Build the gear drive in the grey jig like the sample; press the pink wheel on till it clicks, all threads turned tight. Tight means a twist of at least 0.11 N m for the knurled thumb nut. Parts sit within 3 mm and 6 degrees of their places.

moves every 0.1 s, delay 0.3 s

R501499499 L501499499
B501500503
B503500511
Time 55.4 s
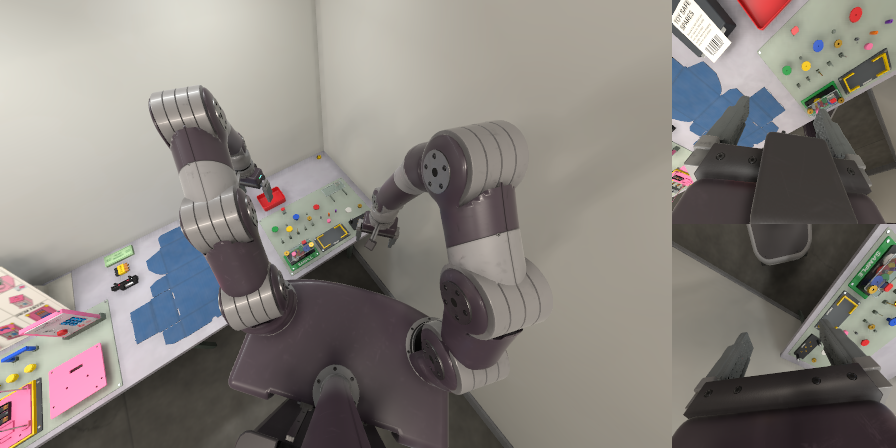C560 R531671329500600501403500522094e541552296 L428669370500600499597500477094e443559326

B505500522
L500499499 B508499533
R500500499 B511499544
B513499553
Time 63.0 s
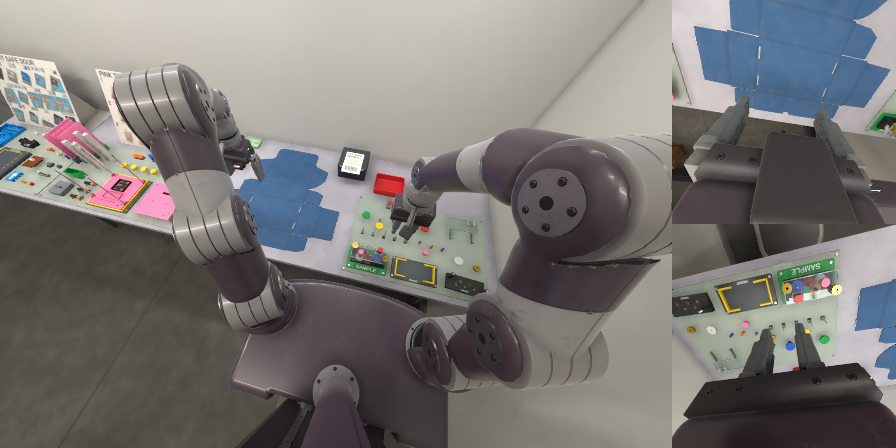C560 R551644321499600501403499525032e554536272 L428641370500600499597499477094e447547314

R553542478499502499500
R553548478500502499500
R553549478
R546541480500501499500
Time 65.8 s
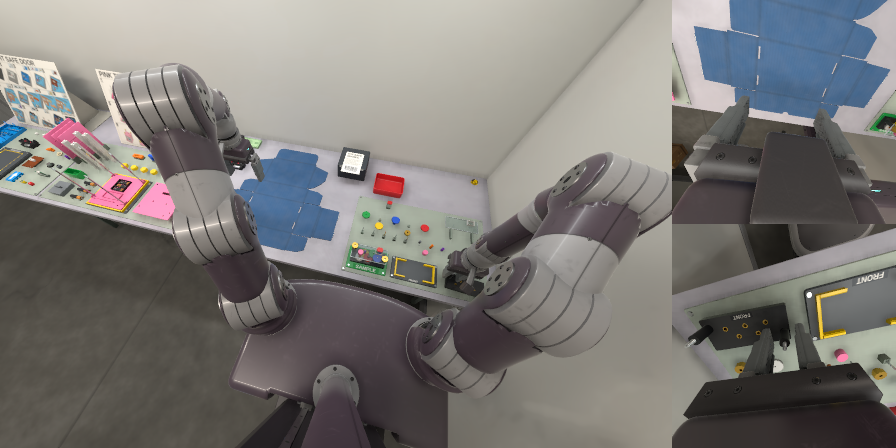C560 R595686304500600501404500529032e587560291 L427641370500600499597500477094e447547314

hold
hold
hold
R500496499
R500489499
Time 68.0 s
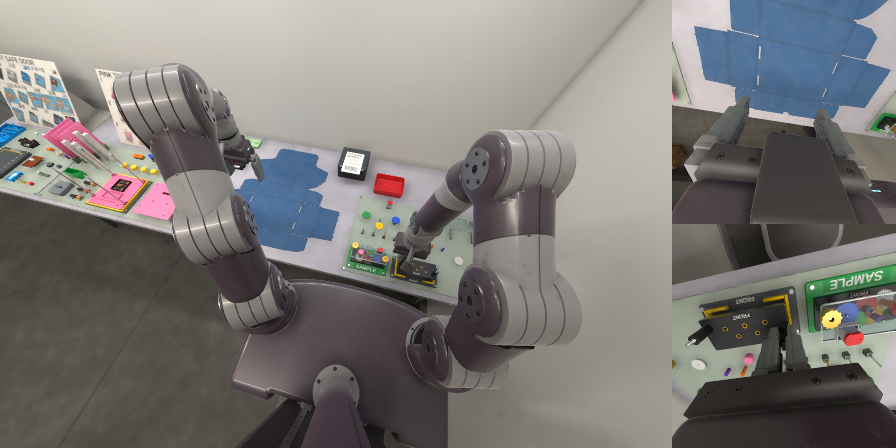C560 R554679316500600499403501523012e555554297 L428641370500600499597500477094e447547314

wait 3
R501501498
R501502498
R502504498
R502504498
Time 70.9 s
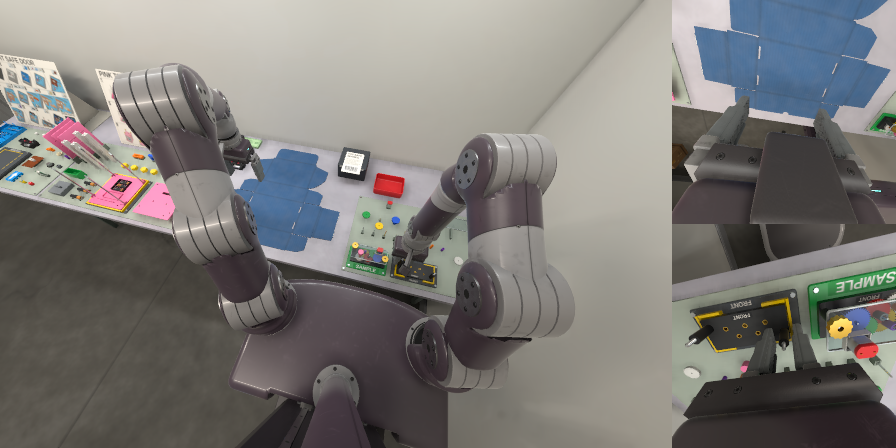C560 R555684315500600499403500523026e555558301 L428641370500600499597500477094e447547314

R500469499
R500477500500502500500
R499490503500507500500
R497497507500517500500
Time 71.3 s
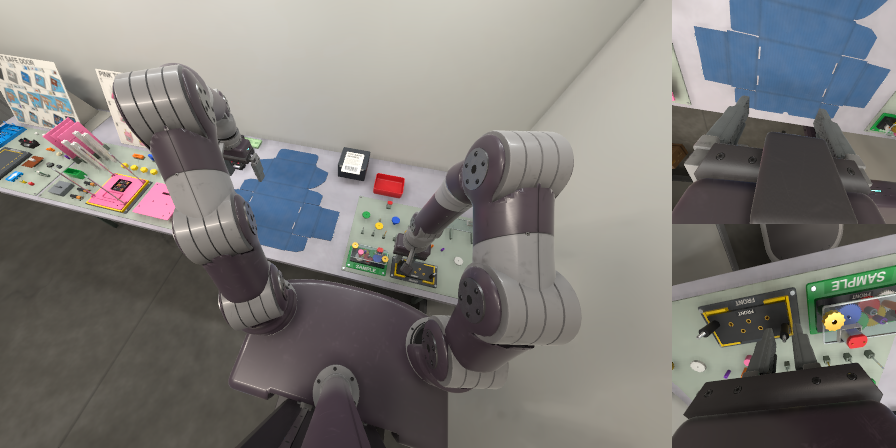C560 R555678315500600500403500523026e555553296 L427641370500600499597500477094e447547314

R496499512500525500500
R495499515500531500500
R494500515500533500500
R493500516501535500500
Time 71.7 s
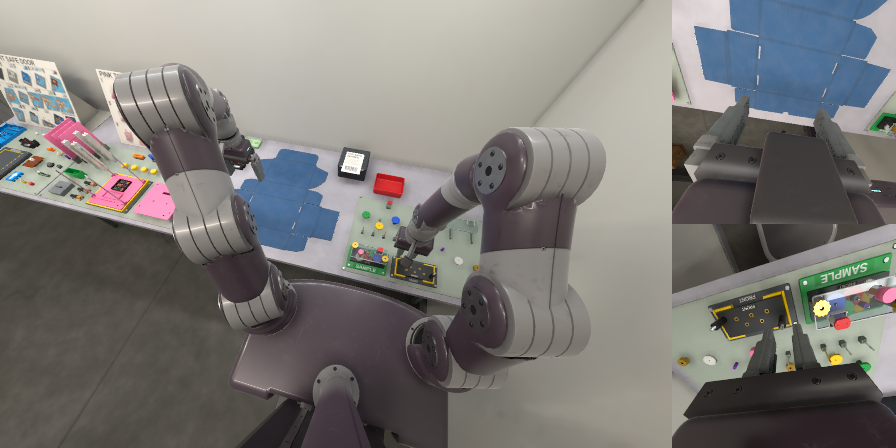C560 R554672318500600500408500539026e554549292 L428641370500600499597500477094e447547314

R494499516501535500500
R494499516501534500500
R494499516500534500500
R494499516500535500500
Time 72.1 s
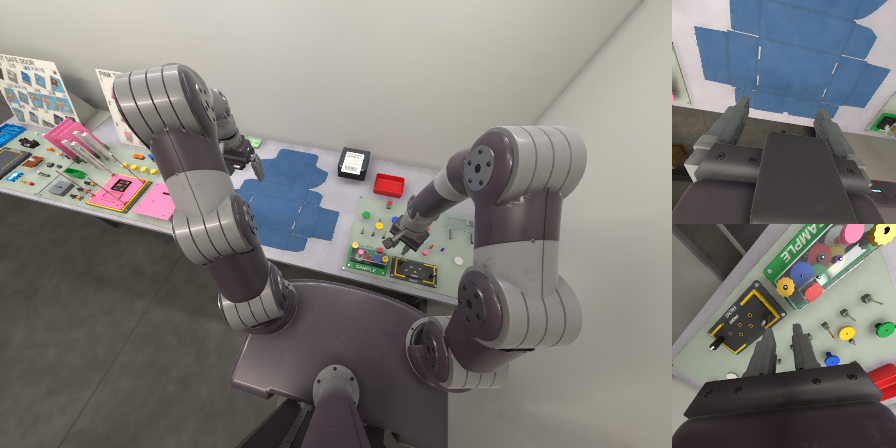C560 R551672324500600500437500577026e553551295 L428641370500600499597500477094e447547314

R494499516501535500500
R494499516501535500500
R494499516501534500500
R494499515500533500500
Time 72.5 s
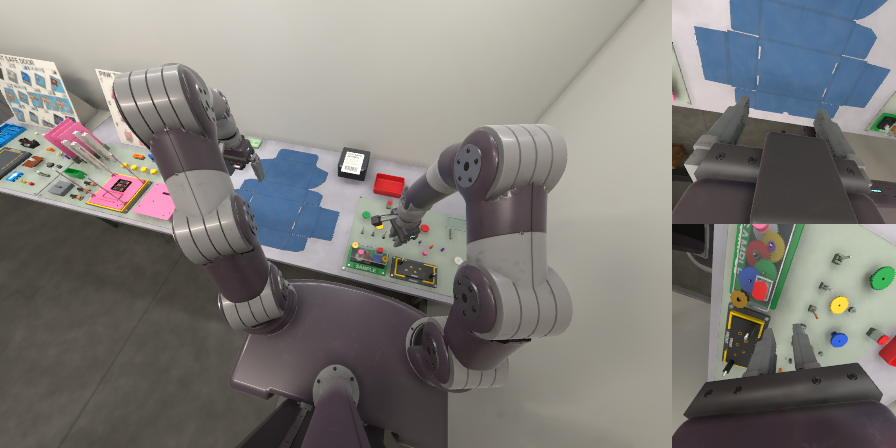C560 R548672331500600500481500598026e551553298 L428641370500600499597500477094e447547314

R495500515500531500500
R497502511501523500500
R498505506501515500500
R499504501
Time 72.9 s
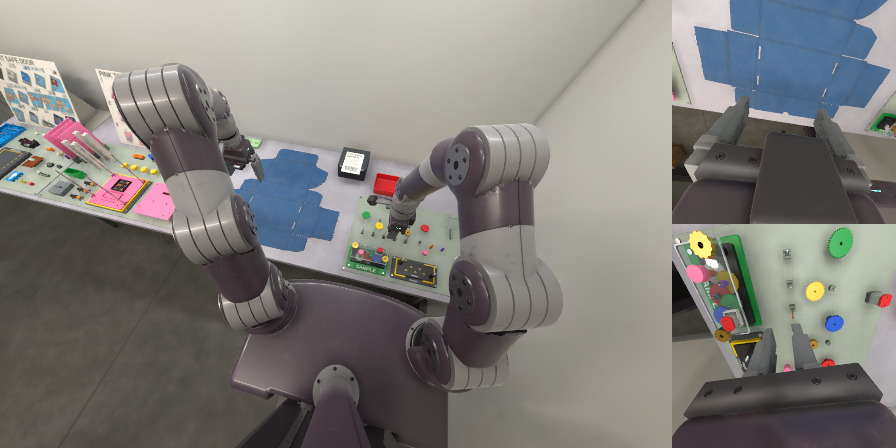C560 R545672338500600500529500596026e550556301 L428641370500600499597500477094e447547314

R500502499500502500500
R501500499
hold
hold
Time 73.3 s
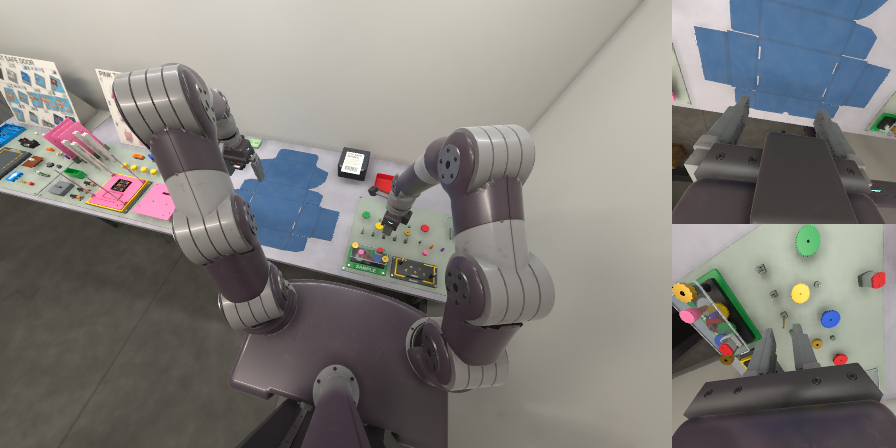C560 R544674341500600500547500588026e549557303 L428641370500600499597500477094e447547314

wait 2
R501502499500500500488
R501506499
R501512499
R501516500
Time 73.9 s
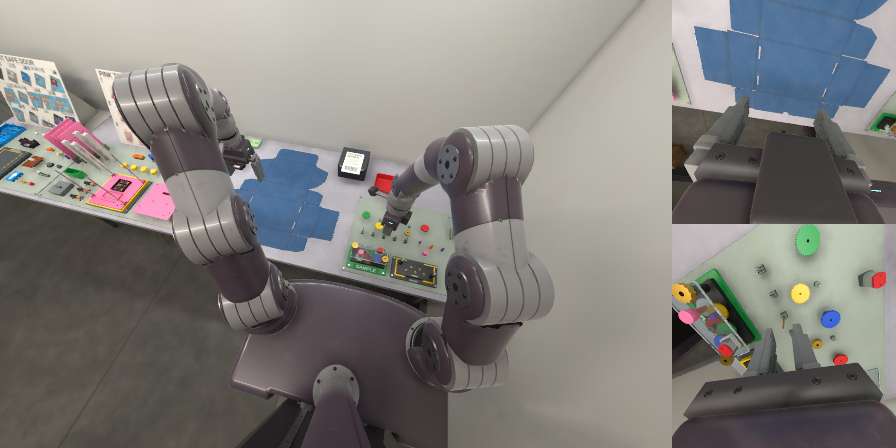C560 R544674341500600500547500588026e549557303 L428641370500600499597500477094e447547314

R501514499
R501509499
R501504499
hold
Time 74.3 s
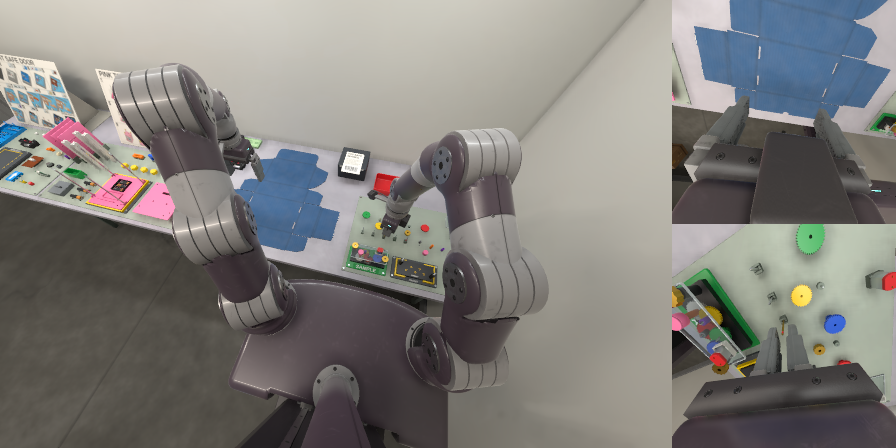C560 R544680341500600500547500588014e549562306 L428641370500600499597500477094e447547314

hold
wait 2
R500499499500501500486
hold
hold
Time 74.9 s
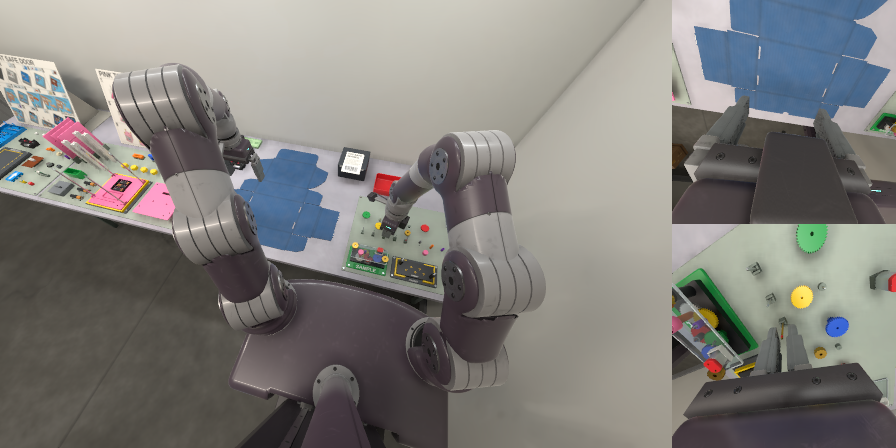C560 R545681341500600500547500588014e549562307 L428641370500600499597500477094e447547314

hold
R501496499
R501489499
R502477496
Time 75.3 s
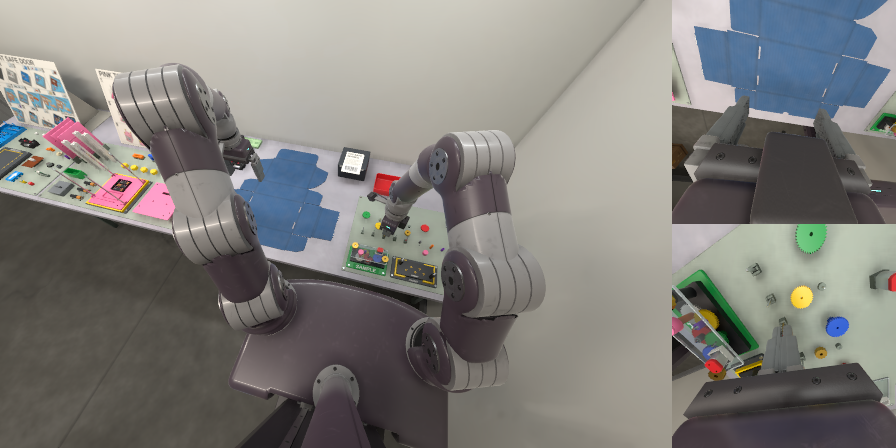C560 R544681341500600500548500588002e549562307 L428641370500600499597500477094e447547314

R503464492
R508458481
R515459466500500500500
R521470454
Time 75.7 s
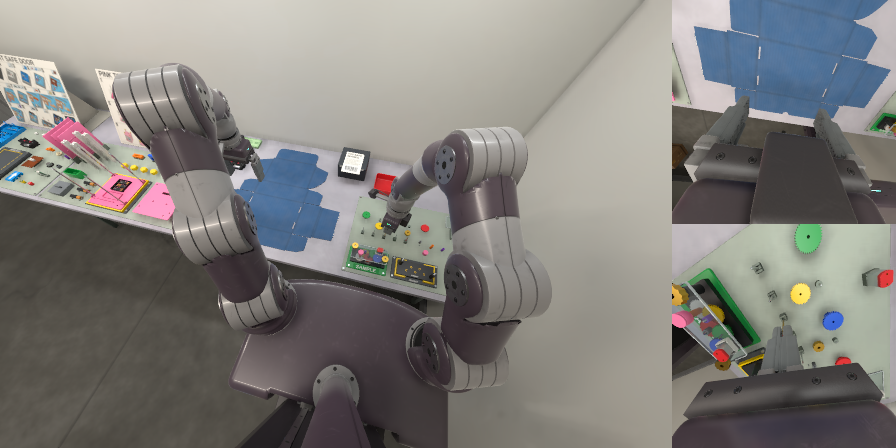C560 R545675340500600500548500588002e549559304 L428641370500600499597499477094e447547314

R523485448
R523503448
R522518452
R517528463
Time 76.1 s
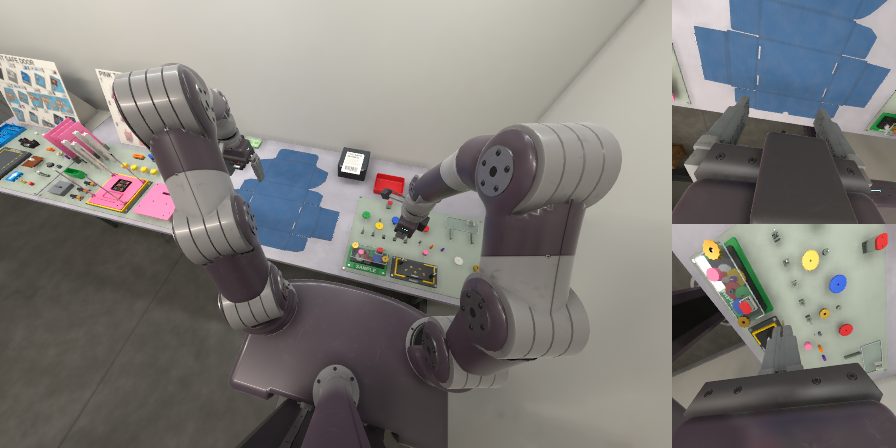C560 R551661327500600502548499588002e553546289 L428641370500600499597499477094e447547314

R510533477
R505528489
R502517496
R500507498
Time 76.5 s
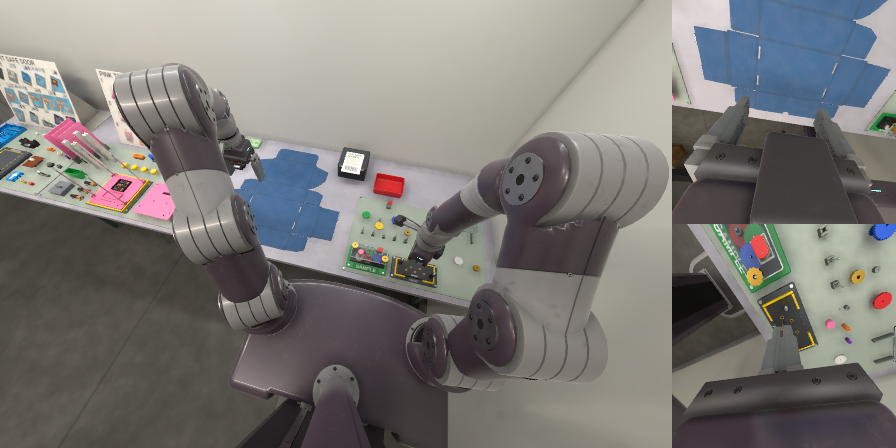C560 R560671309500600500548500588002e558547286 L428641370500600499597500477094e447547315

hold
hold
R501499499
hold
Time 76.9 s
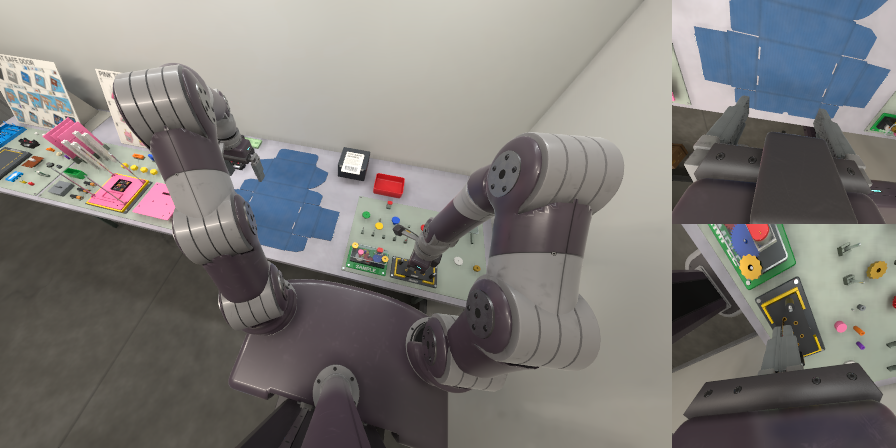C560 R560675308500600500547500588002e559550290 L428641370500600499597500477094e447547314

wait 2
R501500499
R501502500
R501503501
R501504500
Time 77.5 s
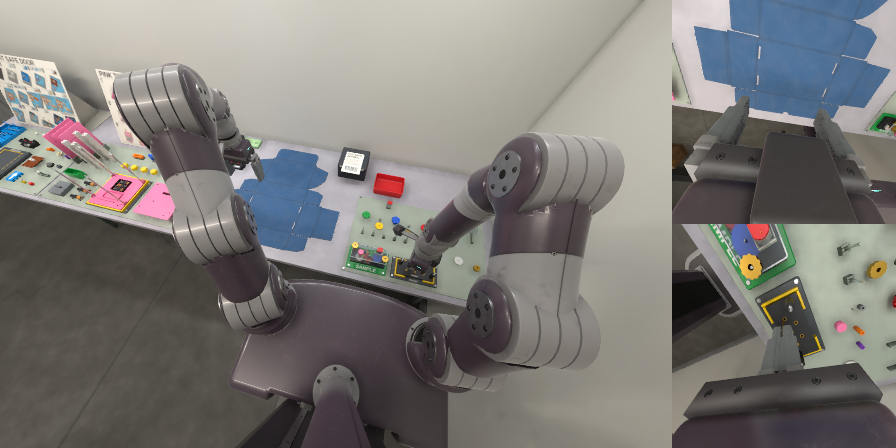C560 R560675308500600500548500588002e559550290 L428641370500600499597500477094e447547314

R501505499
R501505499
R500504499
R500504499
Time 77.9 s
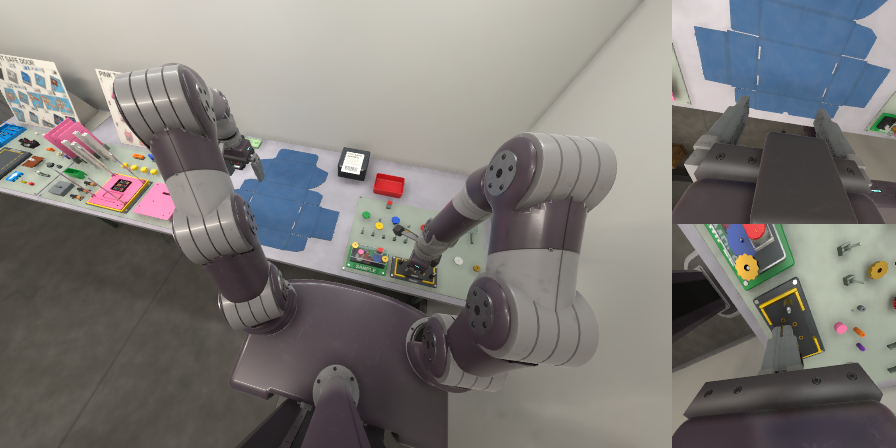C560 R560677309500600500548500588002e559551291 L428641370500600499597500477094e447547314

R501503499
hold
R500500499
hold
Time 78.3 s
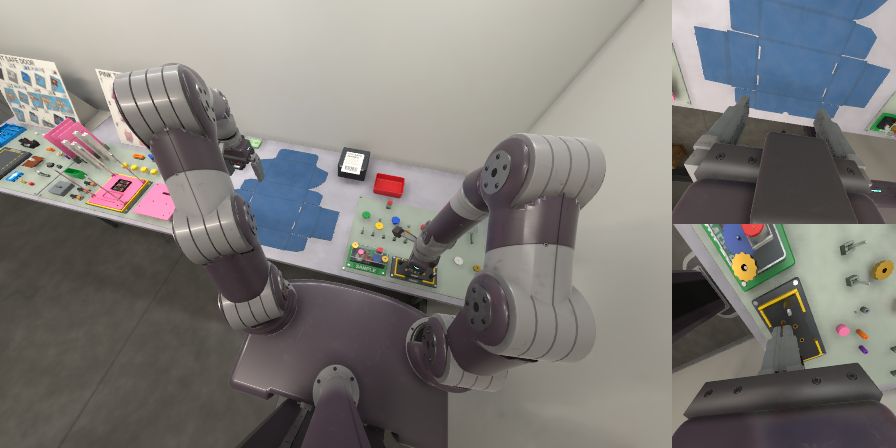C560 R561679309500600500547500588002e560553293 L428641370500600499597500477094e447547314

hold
hold
R501499499500500500512
hold
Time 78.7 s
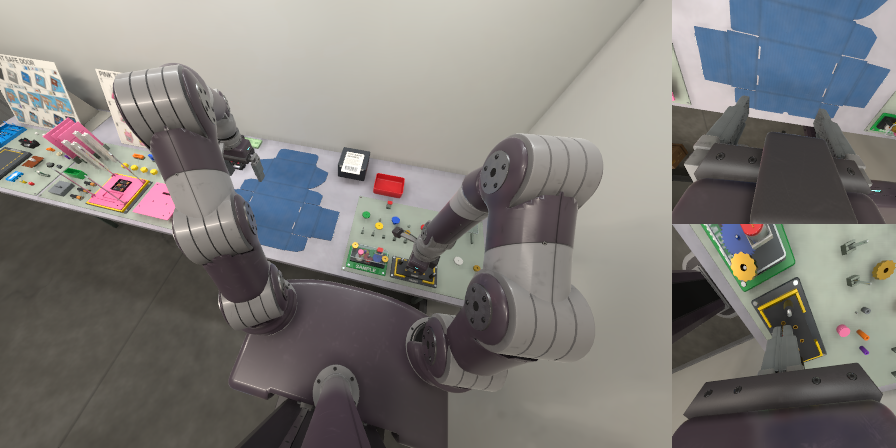C560 R560679309500600500548500588002e559553294 L428641370500600499597500477094e447547314

hold
R500500499
hold
hold
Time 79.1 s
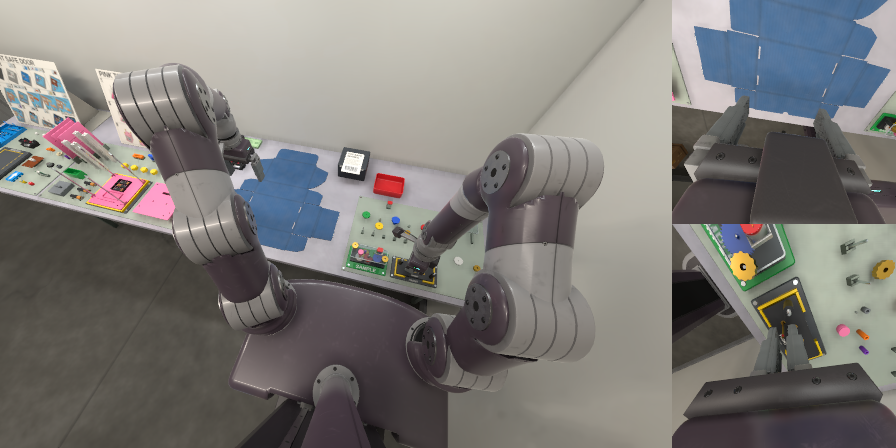C560 R561679309500600500547500588014e560553294 L428641370500600499597500477094e447547314

hold
R500492499500500500528
R501484499
R501476499
R504474499
R514482501
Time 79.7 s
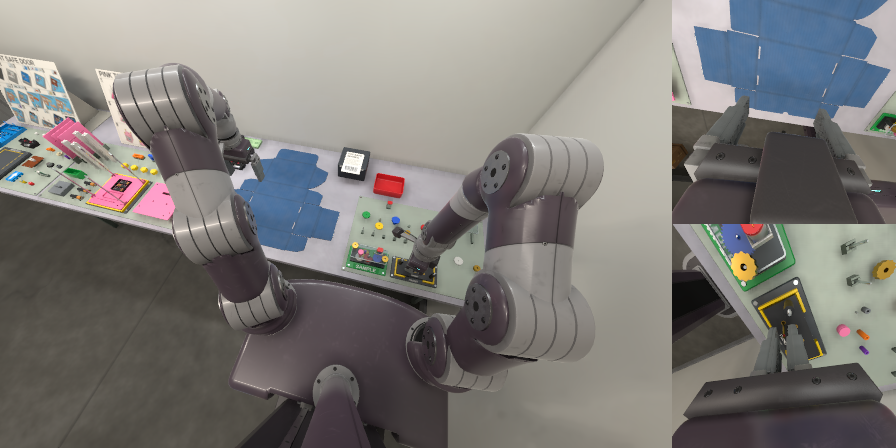C560 R560677309500600500547500588034e559551291 L427641370500600499597500477094e447547314

R526493505
R540499508
R551500510
R556505511500500500500
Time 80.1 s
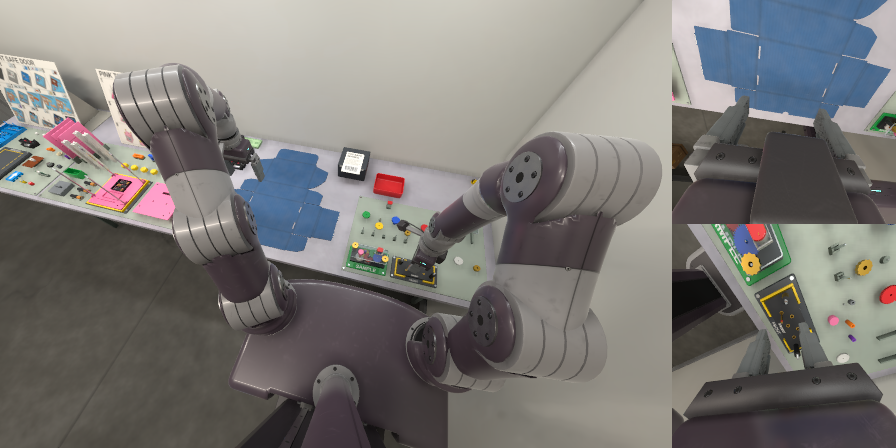C560 R564669310500600500547500588042e562546285 L428641370500600499597499477094e447547315

R556512511
R556523511
R554533511
R545535509
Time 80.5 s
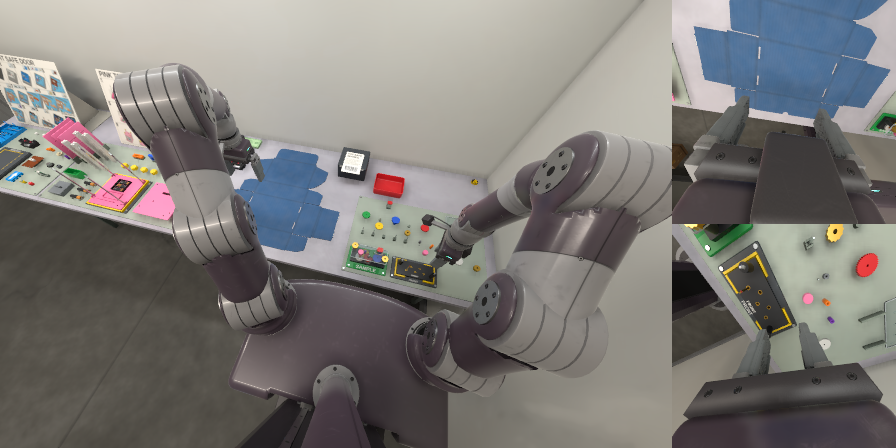C560 R585671314499600500548501588042e575550288 L427641370500600499597500477094e447547314

R532529506
R518518502501500499500
R507508500
R501502499
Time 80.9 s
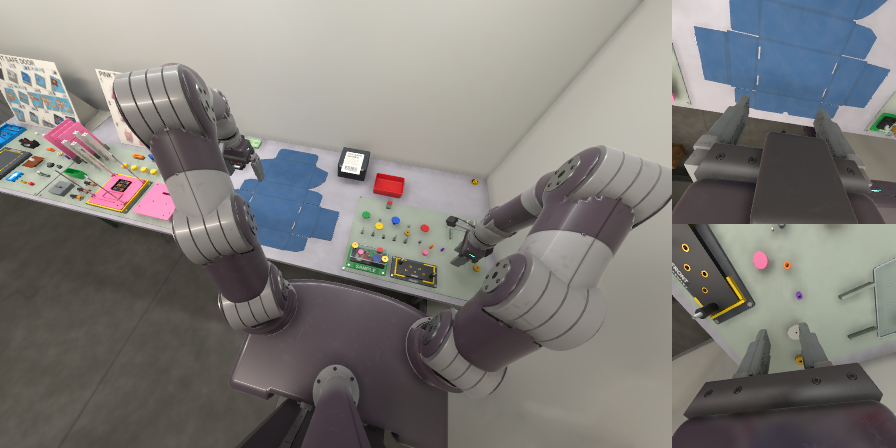C560 R604683319499600499548501588042e589563295 L427641370500600499597500477094e447547314

hold
hold
hold
hold
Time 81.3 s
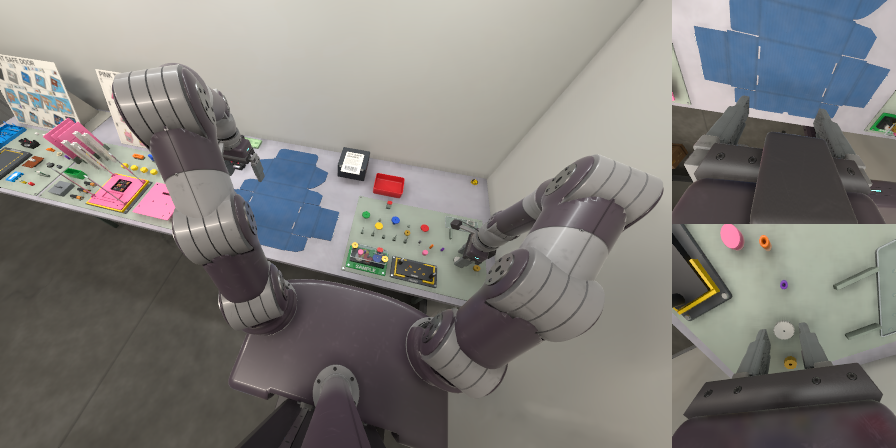C560 R607686320500600500548500588042e591565296 L427641370500600499597500477094e447547314

R500503499
R500507499
R501510499
R501509499
hold
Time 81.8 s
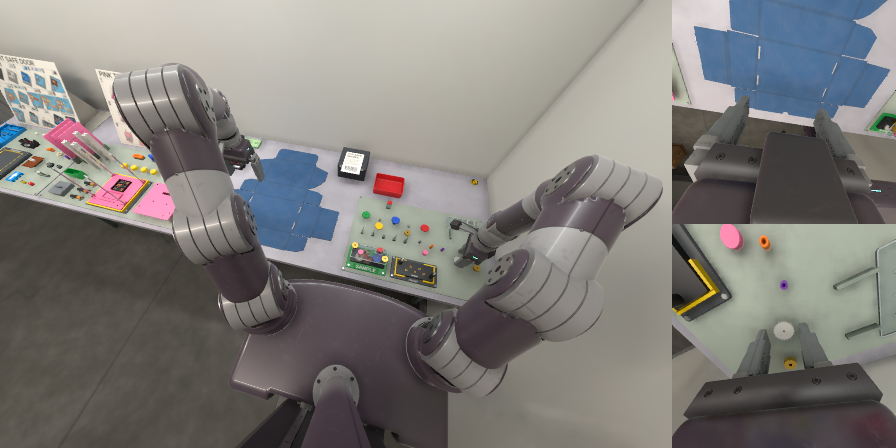C560 R607688320500600500548500588042e591566297 L427641370500600499597500477094e447547314

R500501499
hold
hold
hold
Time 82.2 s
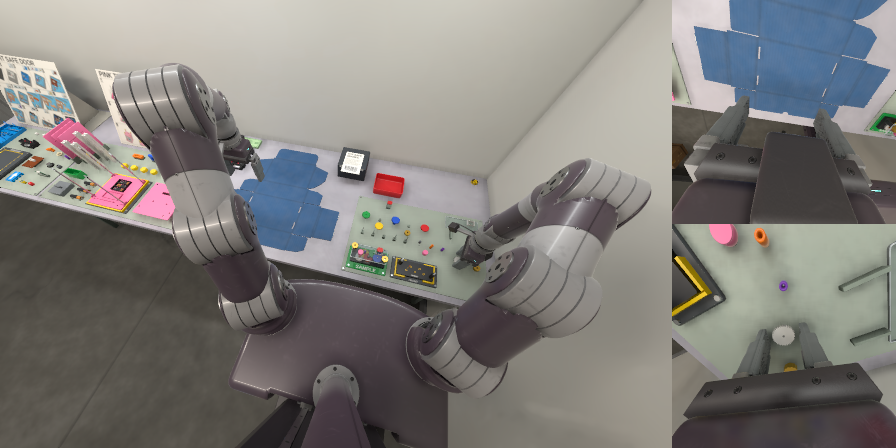C560 R608691320500600500548500588042e592568297 L427641370500600499597500477094e447547314

R500499499500500500460
R500499499500500500460
R500499499500500500472
hold
R499496499
R499489499
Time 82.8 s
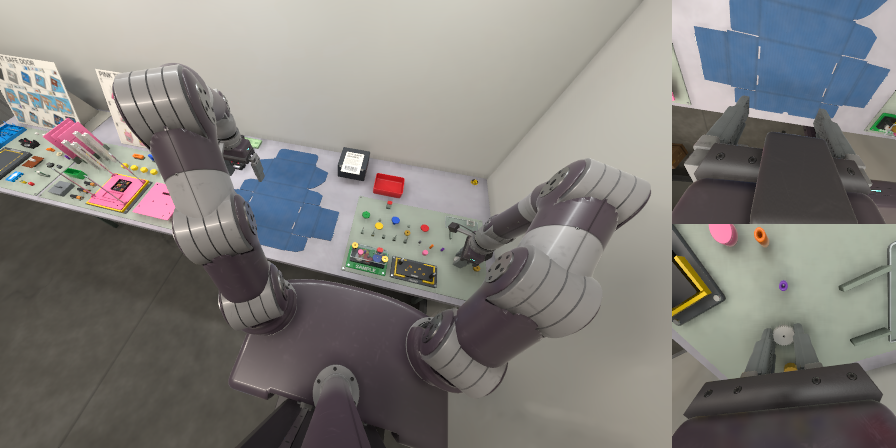C560 R608691320500600500548500588028e592568297 L427641370500600499597500477094e447547314

R497478499
R493464498
R481456495
R465453492
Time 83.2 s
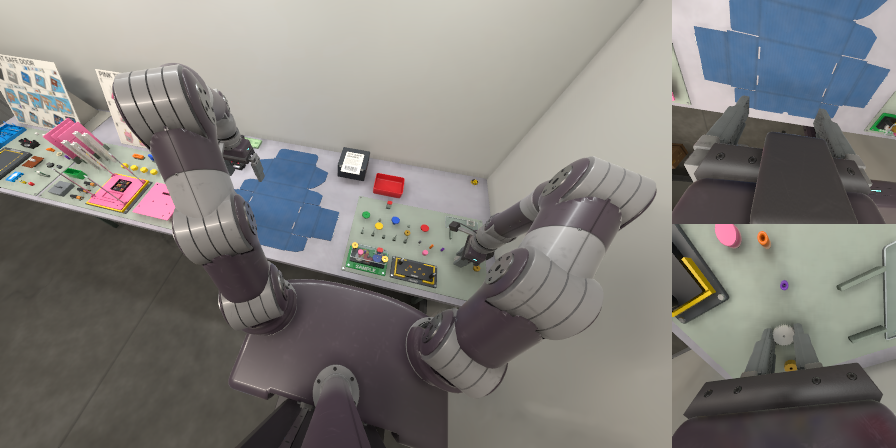C560 R607686319500600500548500588028e590565295 L427641370500600499597500477094e447547314

R452462490499500500500
R445475488
R444488488
R444496488
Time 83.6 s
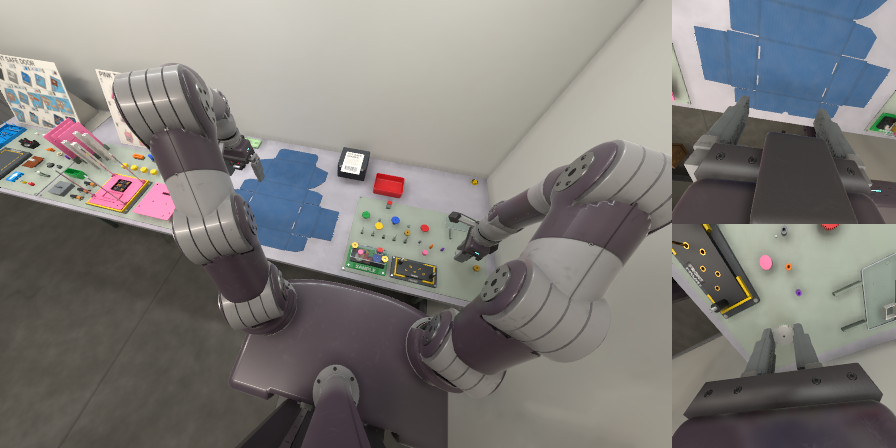C560 R597670318501600501548499588028e581553289 L427641370500600499597500477094e447547314

R445500488
R448500489500500501500
R459500491
R474500493
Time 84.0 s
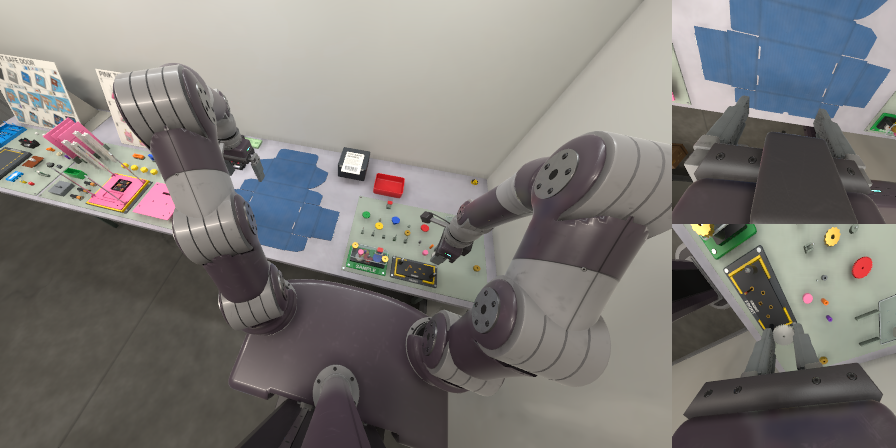C560 R572666312501600500548499588028e564545283 L427641370500600499597500477094e447547314

R487500496
R495500498
hold
hold
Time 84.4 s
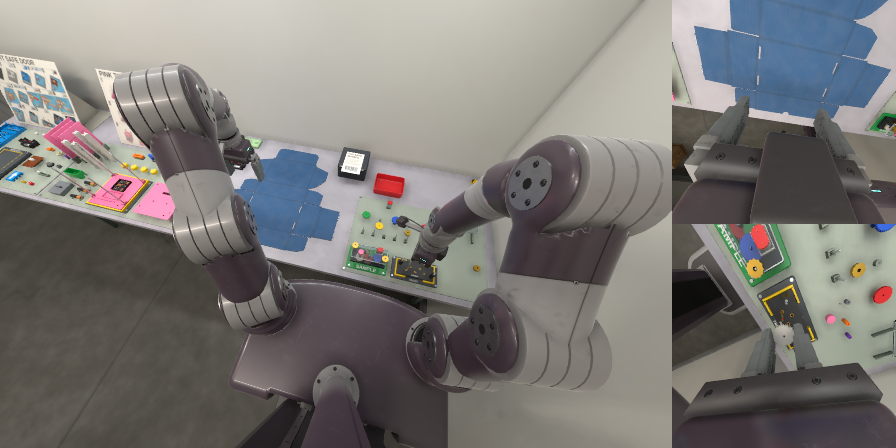C560 R560666310501600500547500588028e558544282 L428641370500600499597500477094e447547314

hold
hold
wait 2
R500501499
R501503499
